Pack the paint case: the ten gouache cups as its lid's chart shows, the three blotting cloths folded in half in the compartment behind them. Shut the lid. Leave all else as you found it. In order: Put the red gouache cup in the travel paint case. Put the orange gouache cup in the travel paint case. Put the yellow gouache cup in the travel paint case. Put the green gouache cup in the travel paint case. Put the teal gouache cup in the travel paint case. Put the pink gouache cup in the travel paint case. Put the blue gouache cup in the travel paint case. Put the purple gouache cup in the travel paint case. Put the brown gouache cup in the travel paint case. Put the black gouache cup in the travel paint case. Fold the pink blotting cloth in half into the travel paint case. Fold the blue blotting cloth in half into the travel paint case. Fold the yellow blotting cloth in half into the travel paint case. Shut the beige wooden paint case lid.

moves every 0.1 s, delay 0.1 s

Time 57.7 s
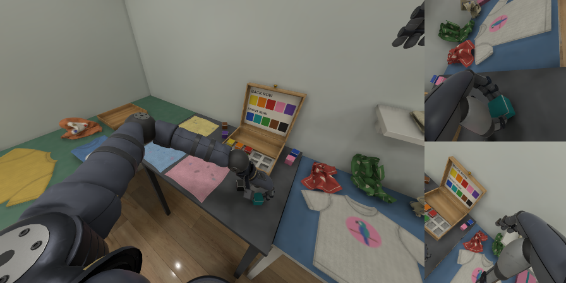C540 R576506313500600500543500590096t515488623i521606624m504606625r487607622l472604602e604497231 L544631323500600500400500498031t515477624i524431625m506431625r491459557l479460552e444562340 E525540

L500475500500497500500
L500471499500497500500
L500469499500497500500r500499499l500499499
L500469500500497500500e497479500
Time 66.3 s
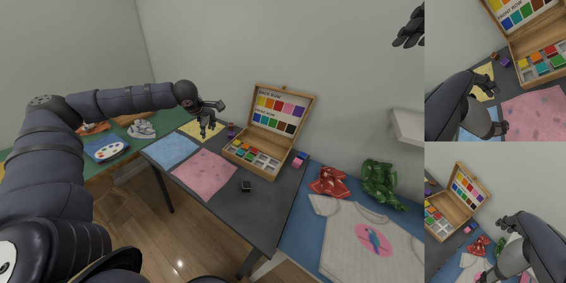C540 R576506313500600500543500590096t515488623i521606624m504606625r487607622l472604602e604497231 L493588372500600500457500410051t515486624i524420626m507419625r490460565l479461559e405544327 E525540

L499500500 B500500554
B500500561
L499500500 B500500567
B500500572
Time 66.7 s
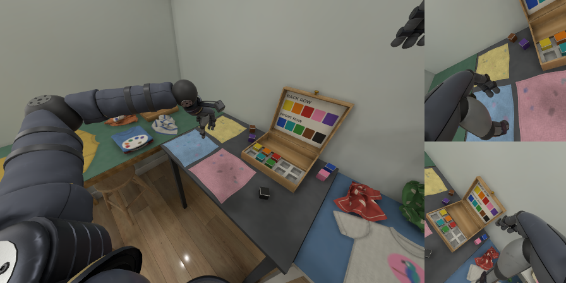C540 R576506313500600500543500590096t515488623i521606624m504606625r487607622l472604602e604497231 L493588372500600500457500410051t515486624i524420626m507419625r490460565l479461559e404544326 E525540

B500500576
L499499500 B500500579
B500500581
B500500582
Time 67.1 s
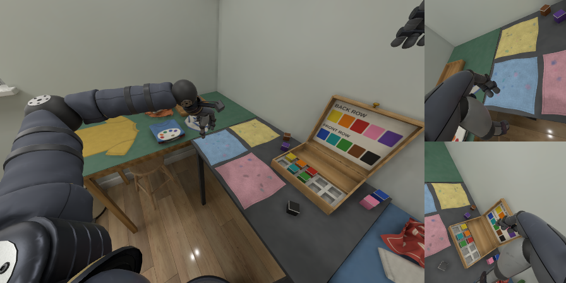C540 R576506313500600500543500590096t515488623i521606624m504606625r487607622l472604602e603497235 L493588372500600500457500410051t515486624i524420626m507419625r490460565l479461559e401544323 E525540

B500500582
B500500581
L500500499 B500500579
B500500577
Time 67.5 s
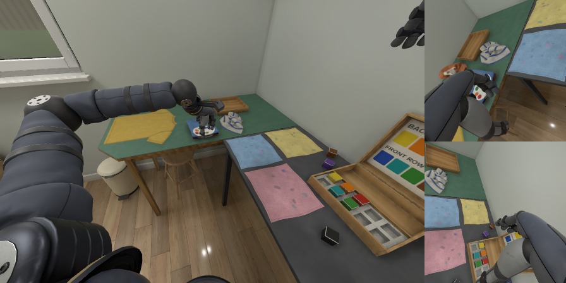C540 R576506313500600500543500590096t515488623i521606624m504606625r487607622l472604602e603497235 L493588372500600500457500410051t515486624i524420626m507419625r490460565l479461559e401544323 E525540

B500500573
B500500567
B500500561
B500500555
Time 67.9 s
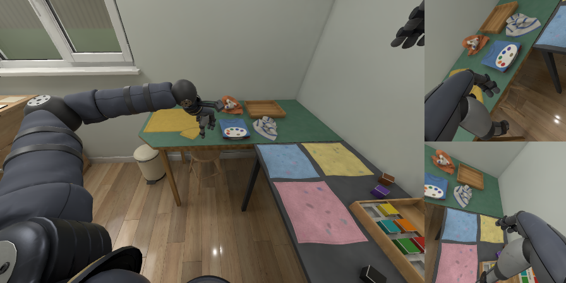C540 R576506313500600500543500590096t515488623i521606624m504606625r487607622l472604602e604497231 L493588372500600500457500410051t515486624i524420626m507419625r490460565l479461559e404544326 E525540

B500500548
L501500500 B500500540
B500500531
R501500499 B500500522
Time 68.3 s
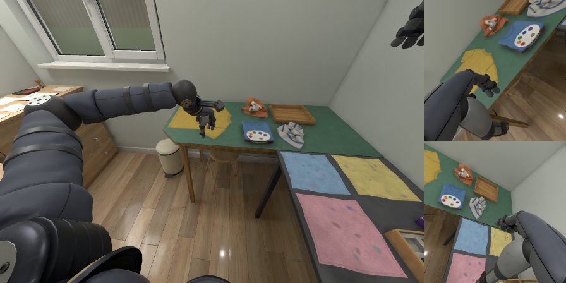C540 R576506313500600500543500590096t515488623i521606624m504606625r487607622l472604602e604497231 L493588372500600500457500410051t515486624i524420626m507419625r490460565l479461559e405544326 E525540

L502499499 B500500514
R502500498 B501500506
B506500501
L501500500 B515500499
